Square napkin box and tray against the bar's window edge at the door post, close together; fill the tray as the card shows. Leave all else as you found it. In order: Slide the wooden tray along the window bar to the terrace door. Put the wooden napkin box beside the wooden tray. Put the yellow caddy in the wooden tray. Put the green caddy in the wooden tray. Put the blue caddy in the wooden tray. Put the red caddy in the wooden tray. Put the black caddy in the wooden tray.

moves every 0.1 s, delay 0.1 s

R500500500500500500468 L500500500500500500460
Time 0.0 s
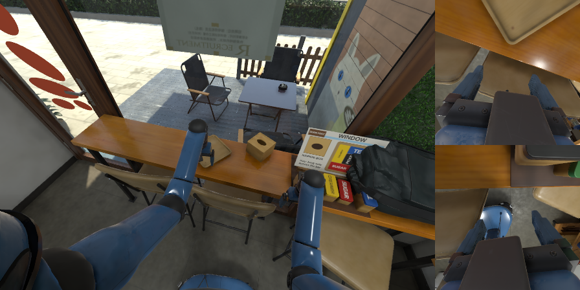C547 R587691334500600500599500489094e563652260 L480670380500600500599500489094e462635306

R505494501501502500500 L505500497501498498460
R512485503502506499500 L513500493502495496460
R520477505505510498500 L524500487502491494500
R526470506508512497500 L534500483500487492460
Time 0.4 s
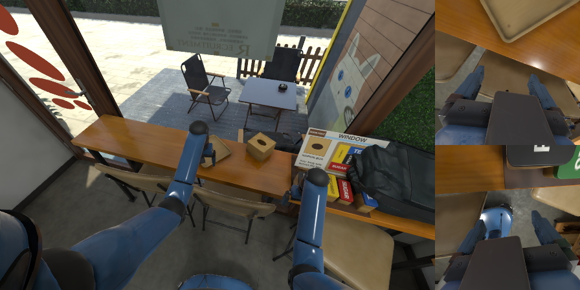C547 R590687335501600503598499482086e564652261 L484670378504600502600496494083e462636304

R530467507509514497500 L540500480500485491460
R532468508508515497500 L541500479500485490460
R534472509507516497500 L541500479501485490473
R536475509506517498500 L540500481502484490500
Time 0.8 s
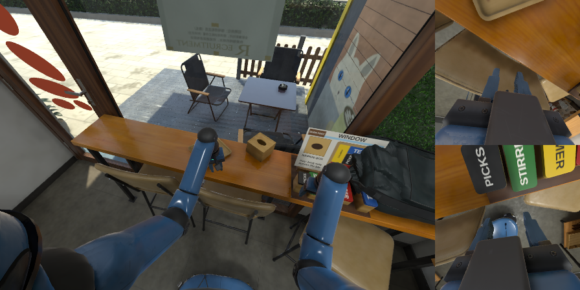C547 R603673338507599515592499461062e567650264 L501670370517598505597482516026e465640298

R537480509504517499500 L540501481502484490500
R538485509502518499500 L540500480502484490500
R537492509500518500500 L540499481503485490500
R535498508498517501500 L538500482503485491500
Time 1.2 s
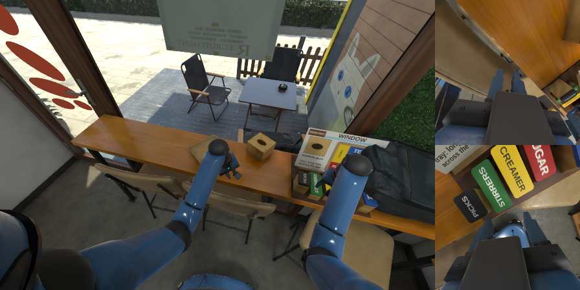C547 R620665343513598517579500438062e575646271 L519670361529595514587468538020e468644289

R530502507498514501500 L532500484503487492500
R523504506500510500500 L524500488502491494500
R513503503501506499500 L514499494502495496500
hold
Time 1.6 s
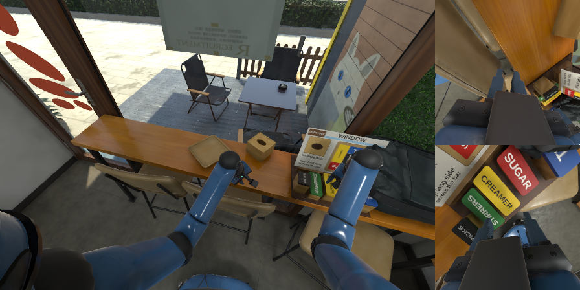C547 R632667345514598512566500424062e582642278 L532670355535591523576458550020e469647281

R500499500 L500500499
hold
hold
B502503500
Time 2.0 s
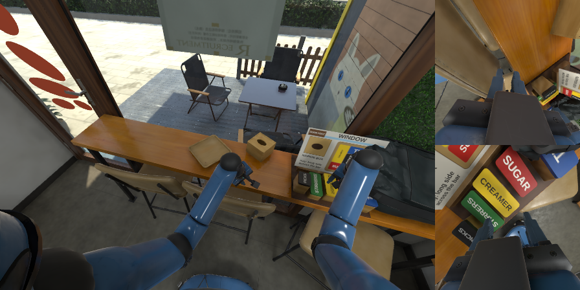C547 R632666346515598513565500424062e583641278 L533670355536590524575457551020e469647280

B506510501
B511520501
B516529502
B521538502
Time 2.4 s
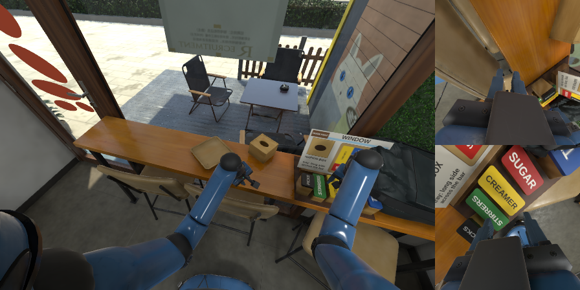C546 R631667346514598513565501424062e582641278 L532670356535590525575457550020e468647281

B525546503
B528551503
B530554504
B532556504
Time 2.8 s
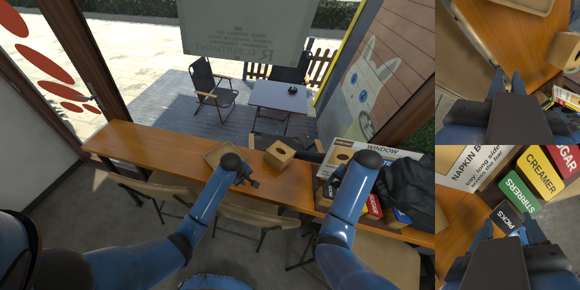C547 R632666346515598513565500424062e585641275 L533670355536590524575457550020e472647278

B532557503
B531556503
B529553503
B526547503
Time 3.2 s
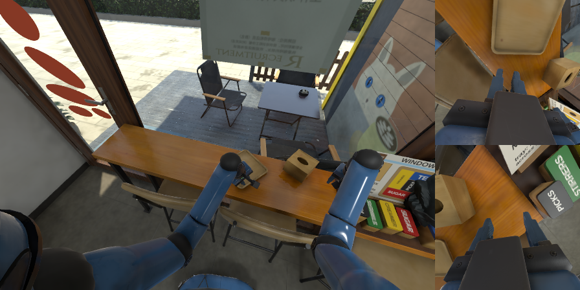C547 R632667345515598513565500424062e585641275 L533670355536590524575457550020e472647278

B522540503
B518533502
B514524501
B508514501
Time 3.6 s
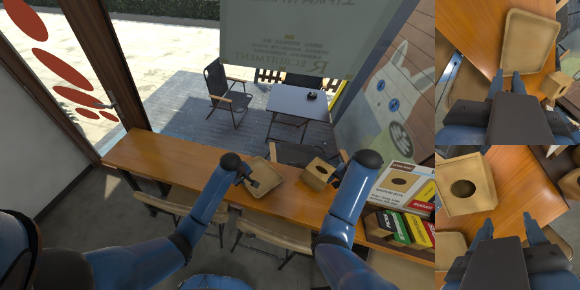C547 R633666345515598512565499424062e585641276 L533670355536590524575457551020e472647279

hold
hold
hold
hold
